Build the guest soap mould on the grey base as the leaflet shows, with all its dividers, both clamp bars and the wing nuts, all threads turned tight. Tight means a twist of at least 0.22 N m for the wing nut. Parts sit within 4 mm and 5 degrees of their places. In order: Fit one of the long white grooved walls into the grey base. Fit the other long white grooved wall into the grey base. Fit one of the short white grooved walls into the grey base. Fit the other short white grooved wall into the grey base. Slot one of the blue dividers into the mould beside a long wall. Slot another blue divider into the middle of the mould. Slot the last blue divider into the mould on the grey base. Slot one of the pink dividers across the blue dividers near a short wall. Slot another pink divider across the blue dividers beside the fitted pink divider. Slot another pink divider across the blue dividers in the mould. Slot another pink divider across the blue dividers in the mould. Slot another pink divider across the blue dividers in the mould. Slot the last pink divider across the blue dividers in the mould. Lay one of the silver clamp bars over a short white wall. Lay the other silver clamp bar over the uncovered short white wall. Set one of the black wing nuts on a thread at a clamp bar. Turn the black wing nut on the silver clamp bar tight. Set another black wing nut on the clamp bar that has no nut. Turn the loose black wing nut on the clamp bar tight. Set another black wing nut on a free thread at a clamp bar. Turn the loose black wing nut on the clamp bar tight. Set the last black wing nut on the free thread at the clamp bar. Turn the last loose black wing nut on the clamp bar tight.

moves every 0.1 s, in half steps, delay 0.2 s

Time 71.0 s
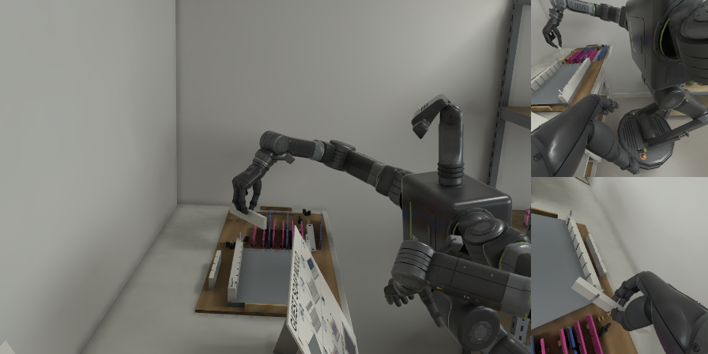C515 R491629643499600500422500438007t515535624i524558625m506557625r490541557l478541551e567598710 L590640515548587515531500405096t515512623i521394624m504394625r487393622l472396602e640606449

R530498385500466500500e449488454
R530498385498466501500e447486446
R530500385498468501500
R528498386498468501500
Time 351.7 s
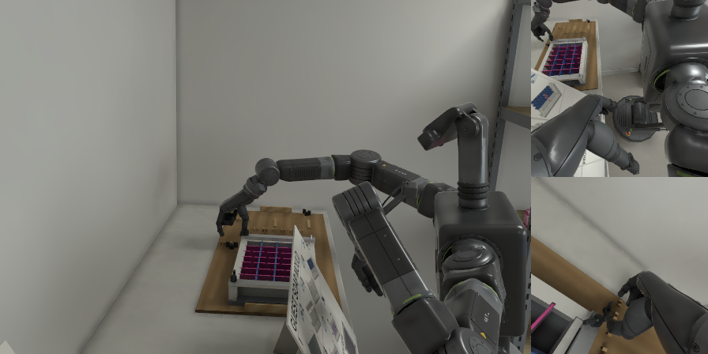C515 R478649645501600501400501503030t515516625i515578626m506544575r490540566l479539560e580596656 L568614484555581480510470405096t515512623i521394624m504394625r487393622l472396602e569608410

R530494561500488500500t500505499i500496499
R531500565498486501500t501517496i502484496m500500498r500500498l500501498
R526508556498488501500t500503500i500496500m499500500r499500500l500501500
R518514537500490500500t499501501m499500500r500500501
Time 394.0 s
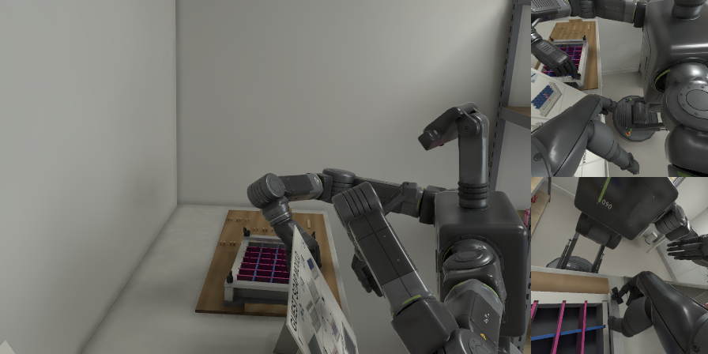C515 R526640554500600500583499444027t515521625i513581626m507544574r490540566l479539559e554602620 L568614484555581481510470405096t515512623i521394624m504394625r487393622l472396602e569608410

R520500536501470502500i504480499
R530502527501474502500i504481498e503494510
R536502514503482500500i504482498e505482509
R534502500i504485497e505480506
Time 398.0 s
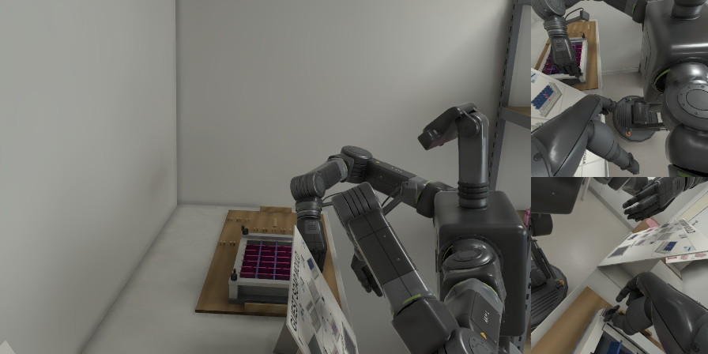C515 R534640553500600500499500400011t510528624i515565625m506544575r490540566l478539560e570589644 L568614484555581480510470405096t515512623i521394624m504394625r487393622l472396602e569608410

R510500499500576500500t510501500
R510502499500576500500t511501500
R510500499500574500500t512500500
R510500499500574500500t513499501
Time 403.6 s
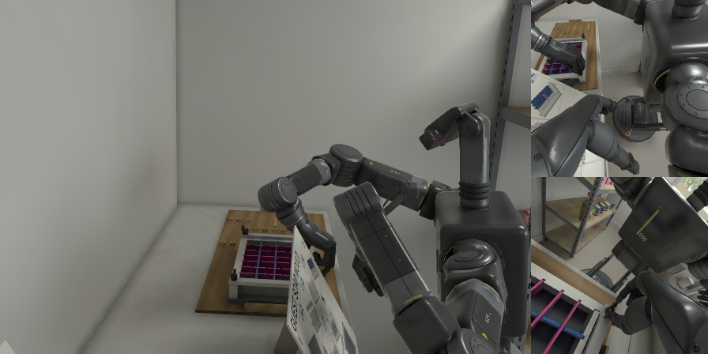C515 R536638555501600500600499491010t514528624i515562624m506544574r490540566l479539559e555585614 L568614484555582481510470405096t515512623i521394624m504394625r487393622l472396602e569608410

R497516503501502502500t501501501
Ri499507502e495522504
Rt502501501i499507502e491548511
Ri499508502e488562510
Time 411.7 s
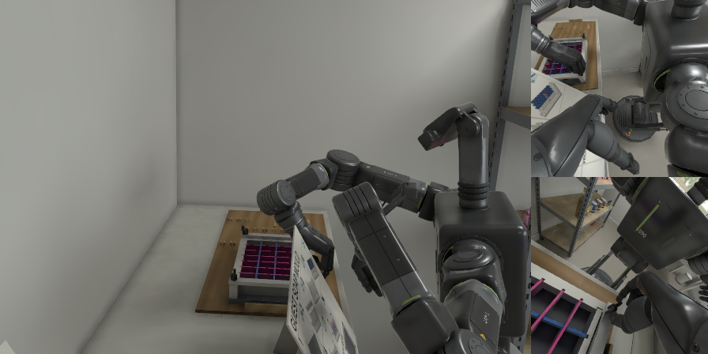C515 R535640555500600500599500489011t515529625i515565625m507544574r490540566l479539559e554590616 L568614484555581481510470405096t515512623i521394624m504394625r487393622l472396602e569608410

R503498500500504500500e496556501
R503498500500528500500e502540514
R504498502500556500500
R503498503500574500500
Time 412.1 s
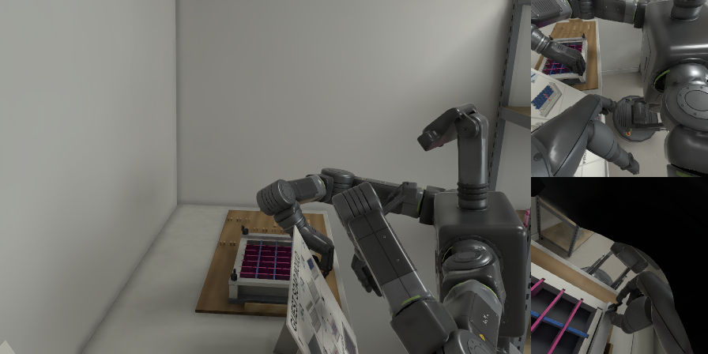C515 R535640555500600500599500487011t515529625i515565625m507544574r490540566l479539559e553604617 L568614484555582481510470405096t515512623i521394624m504394625r487393622l472396602e569608410

R503498503498576501500e523502564
R503498500498576501500
R503498500500578500500i499500500
R504498502499578498500e534494565
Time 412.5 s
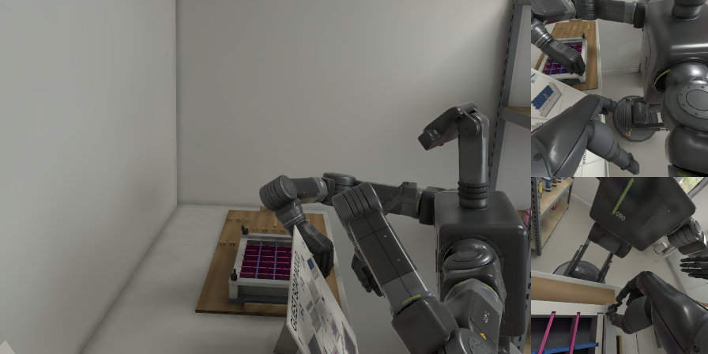C515 R535640555500600500585500448011t514528625i515565625m507544574r490540566l479539559e556605626 L568614484555581480510470405096t515512623i521394624m504394625r487393622l472396602e569608410

R503498503498576501500
R503498503498576501500t502501499
R504498502500576500500t503501500
R504498502500576500500e537470544
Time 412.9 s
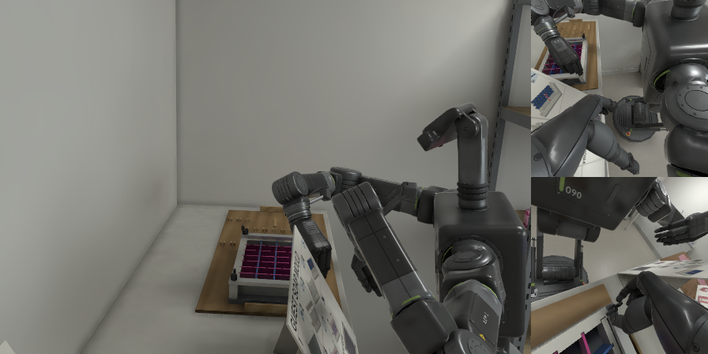C515 R535640555500600500547500412011t513528625i515565625m507544574r490540566l479539559e563604638 L568614484555581481510470405096t515512623i521394624m504394625r487393622l472396602e569608410

R504498502498578501500t504501500
R504498502498576501500i500499500
R506498500498576501500t504501500i500499500
R506498500500576500500t504501500i501500500e523444512
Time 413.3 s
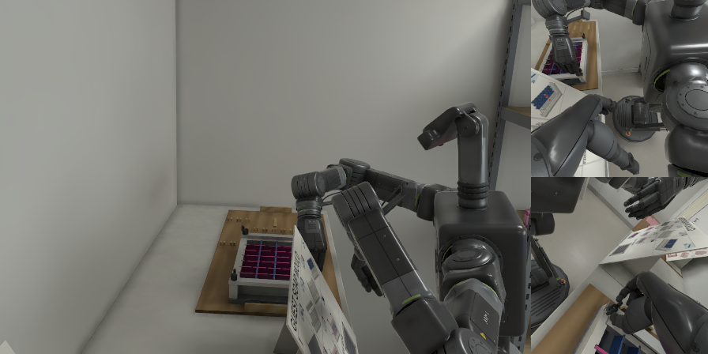C515 R535640555500600500497500400011t514529624i515565625m507544574r490540566l479539559e570599647 L568614484555581481510470405096t515512623i521394624m504394625r487393622l472396602e569608410

R506498500500578500500i500501500
R504498502500578500500
R503498500500576500500t504500500i499500500
R503498500501576502500t504500500
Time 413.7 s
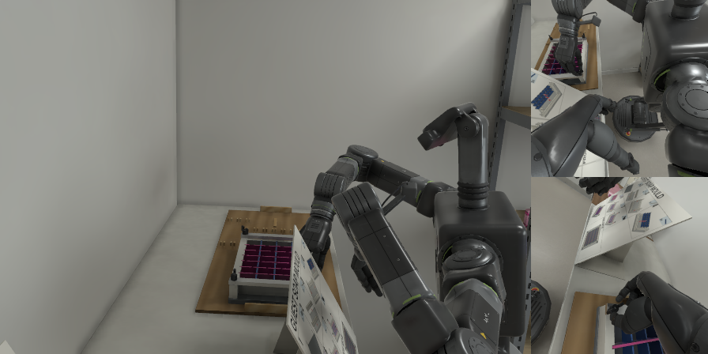C515 R535640555500600500448500415010t514529624i516565625m507544574r490540566l479539559e575590650 L568614484555581480510470405096t515512623i521394624m504394625r487393622l472396602e569608410

R503498500501578502500
R503498500501578502500e476456447
R503498500501578502500
R503498500503578500500
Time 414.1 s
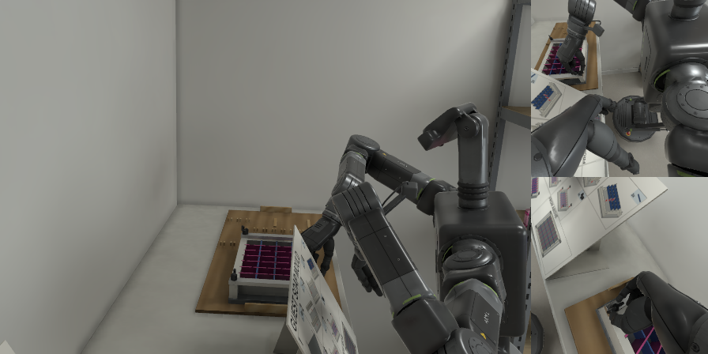C515 R535640556500600499412500452011t515529624i515565626m507544574r490540566l479539559e573582645 L568614484555581480510470405096t515512623i521394624m504394625r487393622l472396602e569608410

R503498500501572502500
R501498502501548502500
hold
hold
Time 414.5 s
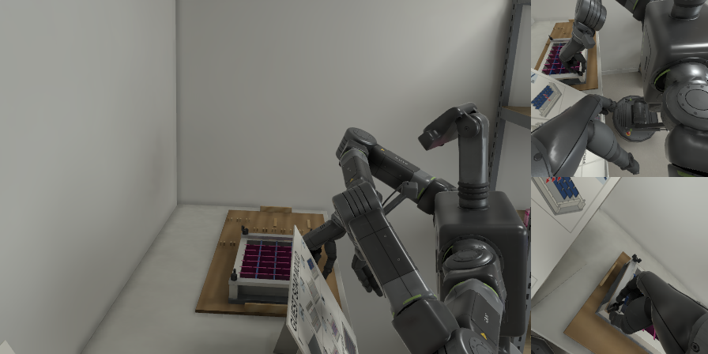C515 R535640555500600499400500507011t516529624i515565626m507544574r490540566l479539559e566575631 L568614484555581480510470405096t515512623i521394624m504394625r487393622l472396602e569608410

R501498502
Rt501500501
R500498500502482499500
R501498502502448499500e520514546
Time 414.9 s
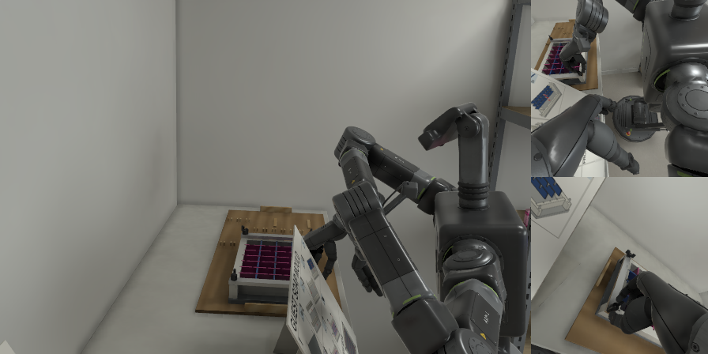C515 R535640555500600499401500511011t517529624i515565626m507544574r490540566l479539559e566575631 L568614484555581480510470405096t515512623i521394624m504394625r487393622l472396602e569608410

R503498503500428500500t500501500
R501498504498426501500
R500494503498446501500t498500499
R501484502498472501500
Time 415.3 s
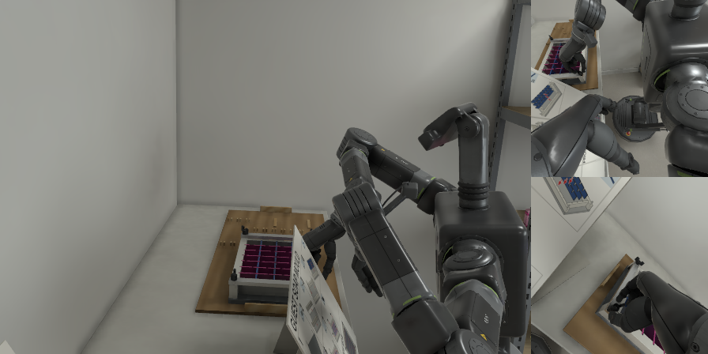C515 R535640555500600500401500483011t517529625i515565626m507544574r490540566l479539559e569577637 L568614484555581481510470405096t515512623i521394624m504394625r487393622l472396602e569608410

R503476500500492500500
R503470500e510478499
R501474502500482500500
R501484504500446500500
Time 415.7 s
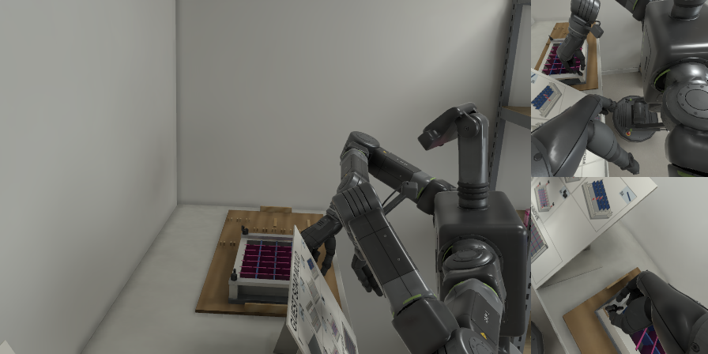C515 R535638555500600500409500459011t515529624i515565626m507544574r490540566l479539559e573580643 L568614484555581481510470405096t515512623i521394624m504394625r487393622l472396602e569608410

R501496504499418498500
R501500504499408498500
R500498500498406501500e489568515
R500498500498402501500e469602497
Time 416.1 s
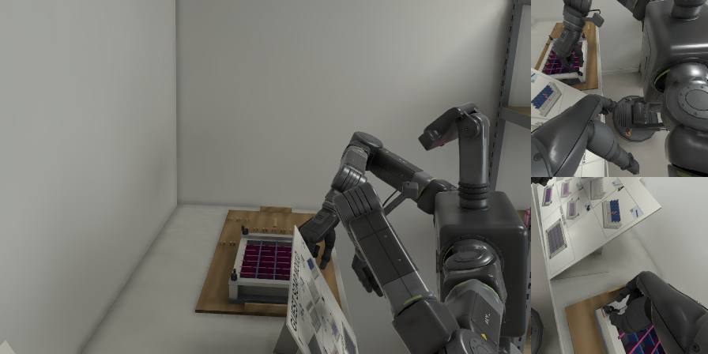C515 R535635555501600500430501429011t515529624i515565626m507544574r490540566l479539559e576585649 L568614484555581481510470405096t515512623i521394624m504394625r487393622l472396602e569608410

R500500500500396500500
R500502503500390500500
R500498503498386501500
R504498502498384501500
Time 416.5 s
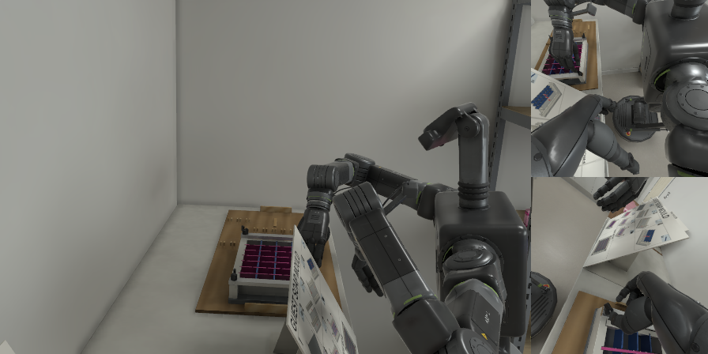C515 R535635555500600500490500401011t515529624i515565626m507544574r490540566l479539559e569602646 L568614484555581481510470405096t515512623i521394624m504394625r487393622l472396602e569608410

R504498502500384500500e447510416
R503498500501384502500e450492406
R501498502501384502500e458466407
R501498502501384502500e468444406
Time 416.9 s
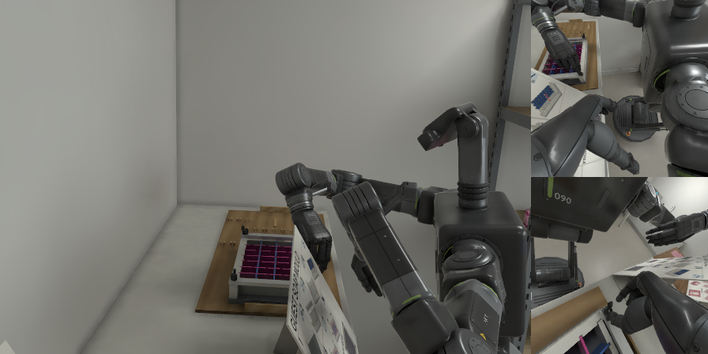C515 R535635555500600499555499416011t515529624i515565626m507544574r490540566l479539559e561606635 L568614484555581480510470405096t515512623i521394624m504394625r487393622l472396602e569608410

R501498502503382503500e479418407
R503498500503382503500e492404410
R503498503503384503500e500404413
R501506504501408502500e507428437
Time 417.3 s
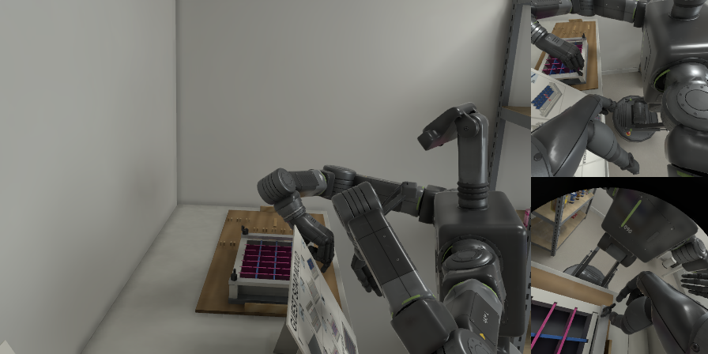C515 R535635555501600498598499480011t515529624i515565626m507544574r490540566l479539559e554597618 L568614484555581480510470405096t515512623i521394624m504394625r487393622l472396602e569608410

R501518504501450502500
R501526504
R503526503
R501516502500516500500
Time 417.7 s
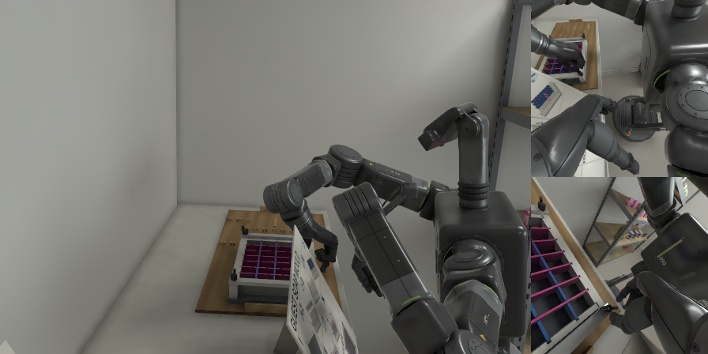C515 R535636555500600499592500540011t515529624i515565626m507544574r490540566l479539559e554583606 L568614484555582481510470405096t515512623i521394624m504394625r487393622l472396602e569608410

R503508500500544500500e500504516
R501500502500568500500e505498530
R503498503500576500500
R503496503500560500500
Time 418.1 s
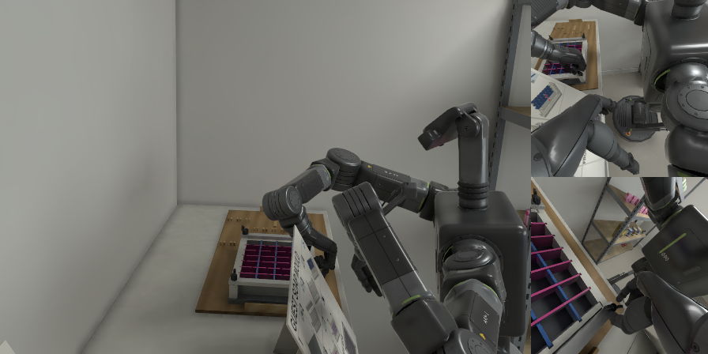C515 R535640555500600500596500529011t515529624i515565626m507544574r490540566l479539559e553586608 L568614484555581480510470405096t515512623i521394624m504394625r487393622l472396602e569608410

R503498503500532500500
hold
hold
R503498500
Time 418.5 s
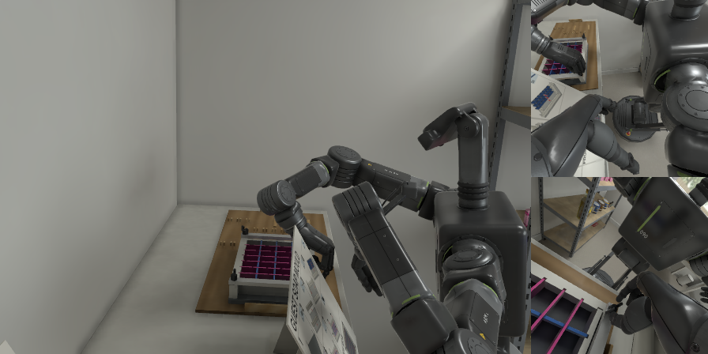C515 R535640556500600500599500489011t515529624i515565626m507544574r490540566l479539559e555586615 L568614484555581480510470405096t515512623i521394624m504394625r487393622l472396602e569608410

hold
hold
hold
R504498502
hold
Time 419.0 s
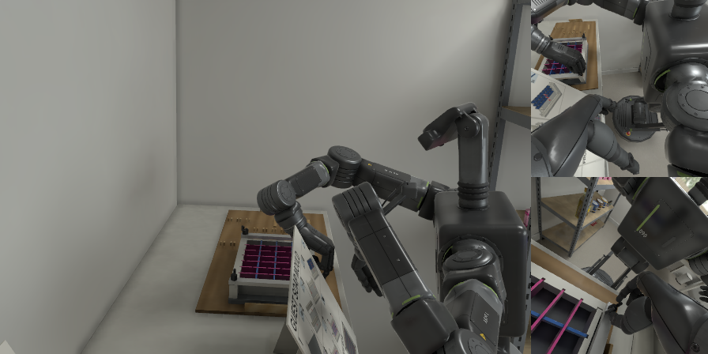C515 R535640555500600500599500489011t515529624i515565626m507544574r490540566l479539559e555586615 L568614484555581480510470405096t515512623i521394624m504394625r487393622l472396602e569608410

hold
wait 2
Re494530505
Re489556509
Re488566508
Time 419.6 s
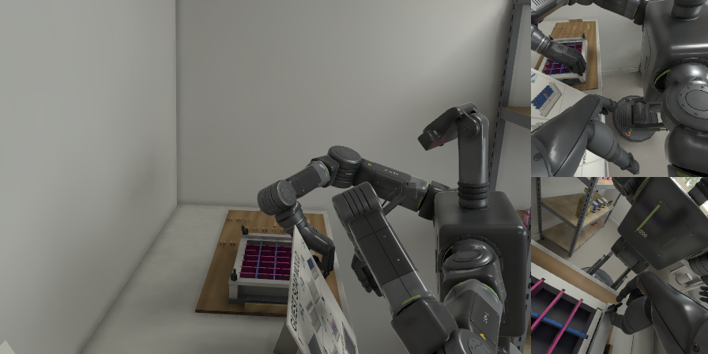C515 R535640555500600500599500490011t515529624i515565626m507544574r490540566l479539559e555587615 L568614484555581481510470405096t515512623i521394624m504394625r487393622l472396602e569608410

Re490562501
R503498500500502500500e492560496
R503498500500522500500e499546511
R503500500500550500500
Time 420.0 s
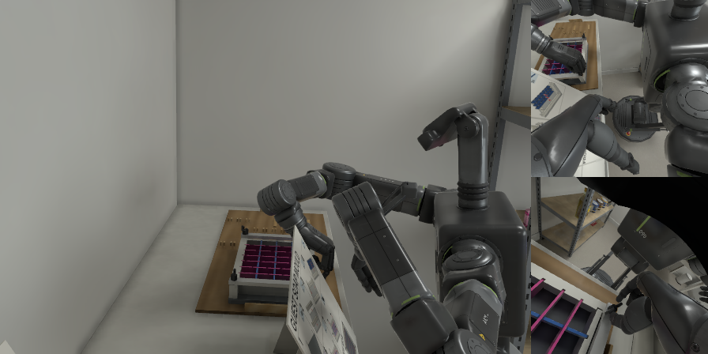C515 R535640555500600500599500489011t515529624i515565626m507544574r490540566l479539559e553597616 L568614484555581481510470405096t515512623i521394624m504394625r487393622l472396602e569608410

R503498503500570500500
R503498503498576501500
R503498503498576501500e526498565
R503498503500576500500
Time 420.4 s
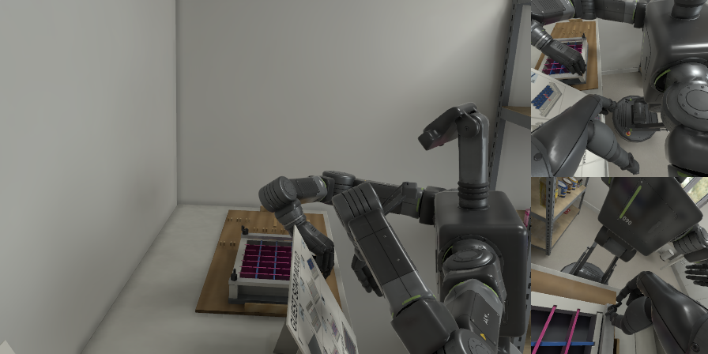C515 R535640555500600500590500457012t513528624i515565626m507544574r490540566l479539559e555604622 L568614484555581481510470405096t515512623i521394624m504394625r487393622l472396602e569608410

R503498503499576498500t503501501
R504498502499576498500e536490561
R504498502498578501500t504501501
R504498502498578501500t504501500
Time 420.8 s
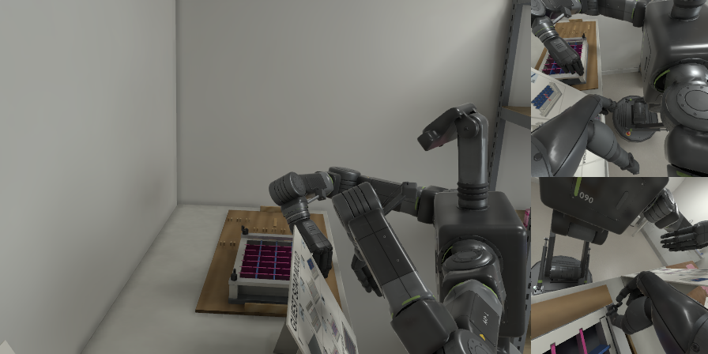C515 R535640555500600500557500418011t513528625i515565626m507544574r490540566l479539559e560603634 L568614484555581481510470405096t515512623i521394624m504394625r487393622l472396602e569608410

R504500502500578500500t505501500e538474549
R504500502500576500500t505501499
R504500502500576500500
R507498502498578501500t505500500e533448524
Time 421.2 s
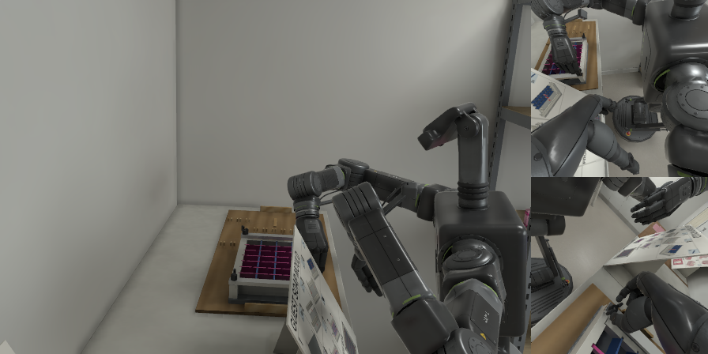C515 R535640555500600500508500400010t514529625i515565626m507544574r490540566l479539559e568600645 L568614484555581480510470405096t515512623i521394624m504394625r487393622l472396602e569608410

R507498502498578501500t505500500
R506498500498576501500
R504498499500576500500t504500500
R504498499500576500500t503500500
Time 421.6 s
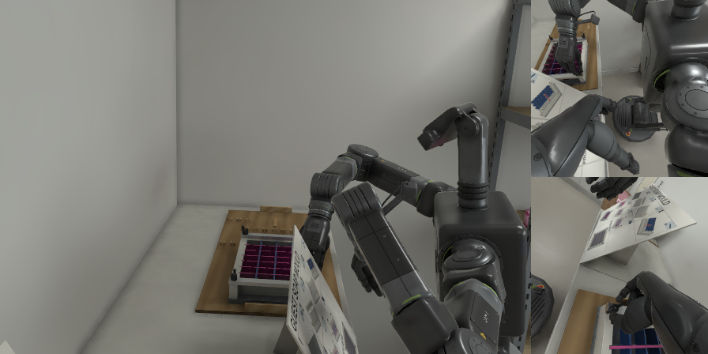C515 R535640556500600500451500413011t516529624i515565626m507544574r490540566l479539559e575588650 L568614484555581480510470405096t515512623i521394624m504394625r487393622l472396602e569608410

R504498499500578500500e494448468
R503498500501578502500
R503498500501578502500t502500500
R503498500501576502500
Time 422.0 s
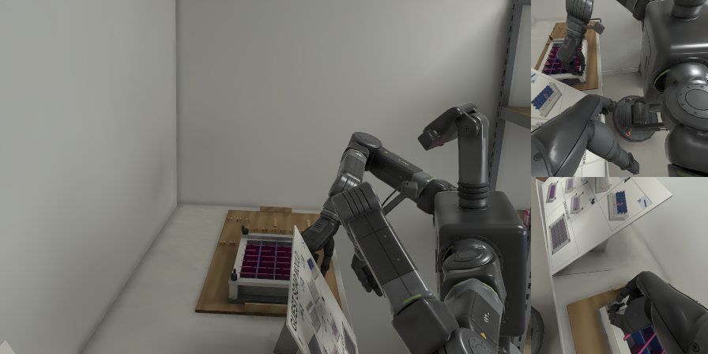C515 R535640555501600499417500444011t516529624i515565626m507544574r490540566l479539559e575581647 L568614484555581480510470405096t515512623i521394624m504394625r487393622l472396602e569608410

R503498500501576502500e472462430
R501498502503576500500t501501500
R501498502503556500500t501501500
R501498502503528500500
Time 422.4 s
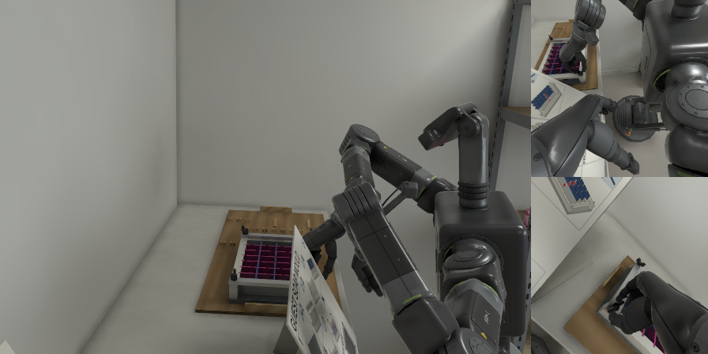C515 R536640555500600499400500498011t516528624i515565626m507544574r490540566l479539559e569572633 L568614484555581480510470405096t515512623i521394624m504394625r487393622l472396602e569608410

R501498502501508502500t501501500
hold
hold
R501498502500466500500
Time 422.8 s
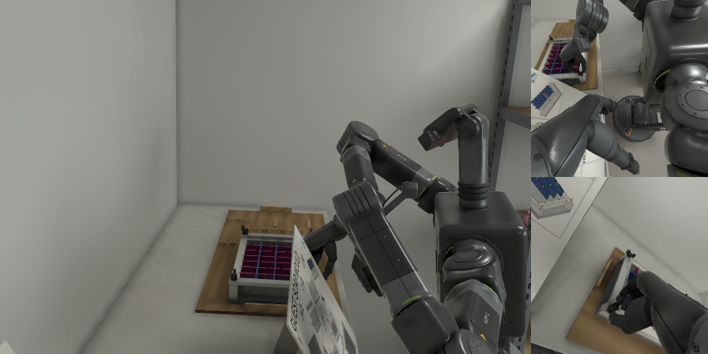C515 R536640555500600500401500511011t516528624i515565626m507544574r490540566l479539559e568571629 L568614484555581480510470405096t515512623i521394624m504394625r487393622l472396602e569608410

R501498502500432500500e524526563
R501498504500422500500t500502500
R501498504500434500500t499501500
R501490502500460500500t499500500
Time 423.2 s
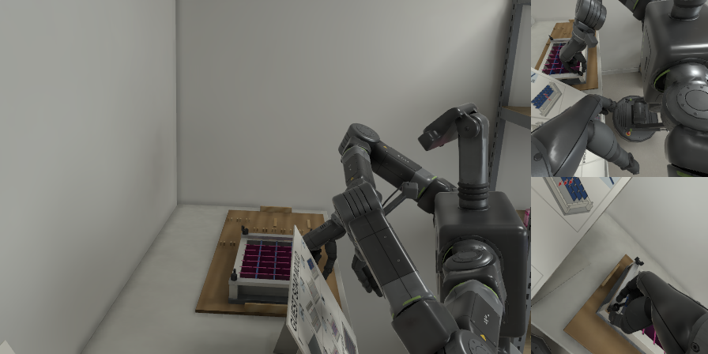C515 R536640555500600500403500477010t516529624i515565626m507544574r490540566l479539559e571575638 L568614484555581481510470405096t515512623i521394624m504394625r487393622l472396602e569608410

R501480502t499499500
R503470500500496500500e513480502
R501470502500494500500
R501480502500466500500
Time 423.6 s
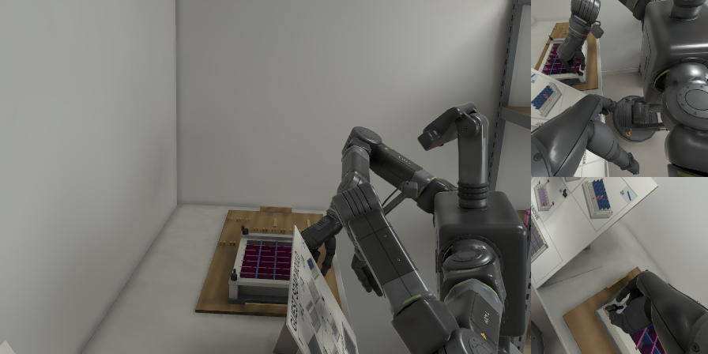C515 R535638555500600500408500460010t515529624i515565626m507544574r490540566l479539559e574576642 L568614484555581481510470405096t515512623i521394624m504394625r487393622l472396602e569608410

R503492503499434498500
R501498504497414500500
R498498504498410501500
R498498501498410501500e478594514
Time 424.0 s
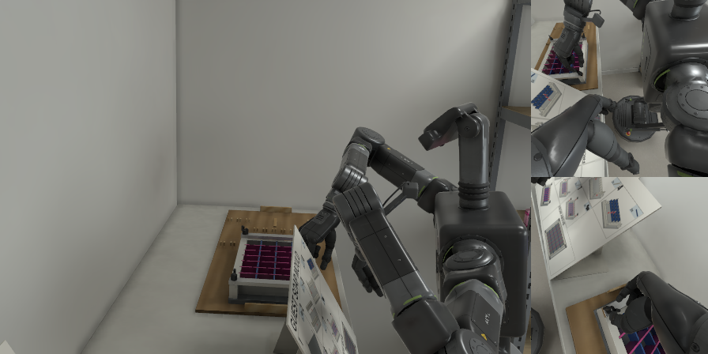C515 R536635555501600500424501435011t515529624i515565626m507544574r490540566l479539559e576577646 L568614484555581481510470405096t515512623i521394624m504394625r487393622l472396602e569608410

R500498500500402500500e461618497
R501502502500394500500
R501500502500388500500
R501498502500386500500
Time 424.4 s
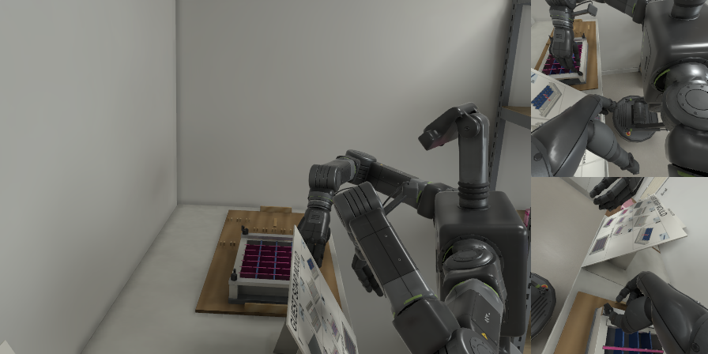C515 R535635555500600500477500403011t515529624i515565626m507544574r490540566l479539559e573594649 L568614484555582481510470405096t515512623i521394624m504394625r487393622l472396602e569608410

R503498500500384500500
R503500500500384500500e447512409
R503500500501384502500
R503498503501384502500e461462407
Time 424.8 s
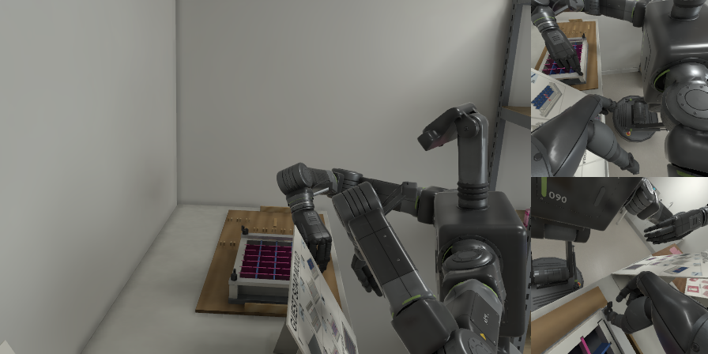C515 R535635555501600500552499414011t515529624i515565626m507544574r490540566l479539559e563605638 L568614484555582480510470405096t515512623i521394624m504394625r487393622l472396602e569608410

R503500503501384502500e472426411
R501498502501384502500e485404414
R501498502501384502500e494412416
R501498502501388502500e501418418
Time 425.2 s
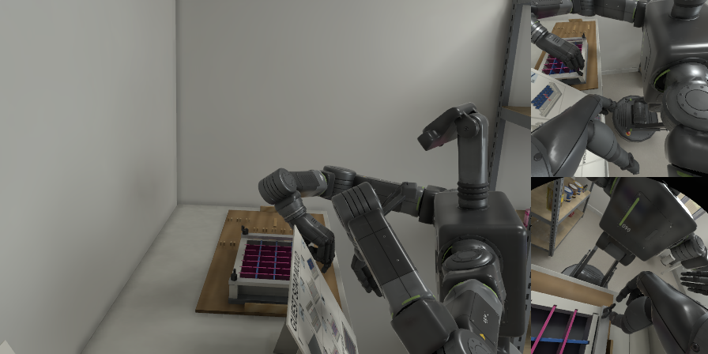C515 R535635555501600499597499476011t515529624i515565626m507544574r490540566l479539559e554600621 L568614484555581480510470405096t515512623i521394624m504394625r487393622l472396602e569608410

R503508503501420502500e505442444
R503520503501462502500e503478476
R503528503e499504496
R501524502
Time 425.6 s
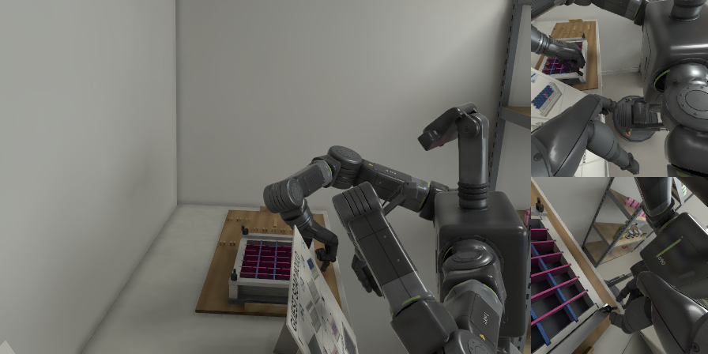C515 R536636555500600500592500539011t515529624i515565626m507544574r490540566l479539559e554584607 L568614484555582481510470405096t515512623i521394624m504394625r487393622l472396602e569608410

R501514502500524500500
R501504502500552500500
R501498502500572500500e507502539
R503498503500574500500
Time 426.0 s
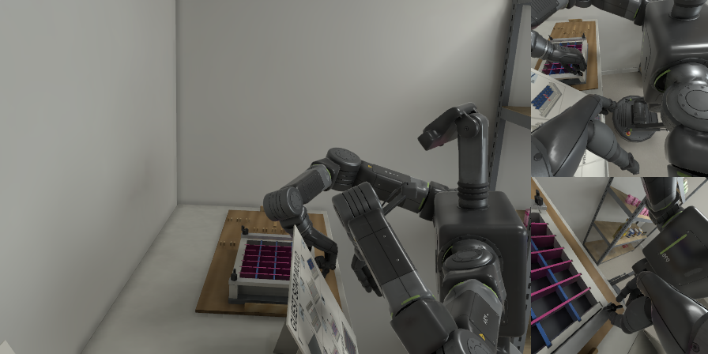C515 R535640555500600500595500531011t515529624i515565626m507544574r490540566l479539559e553586607 L568614484555581480510470405096t515512623i521394624m504394625r487393622l472396602e569608410

R503498503498554501500
hold
hold
R503498500500500500500
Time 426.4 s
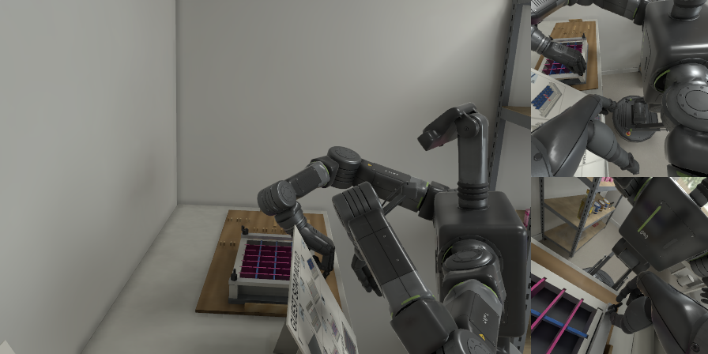C515 R535640556500600500599500490011t514529624i515565626m507544574r490540566l479539559e555586615 L568614484555581480510470405096t515512623i521394624m504394625r487393622l472396602e569608410

hold
hold
Rt501501500
Re494524502
Re490550506
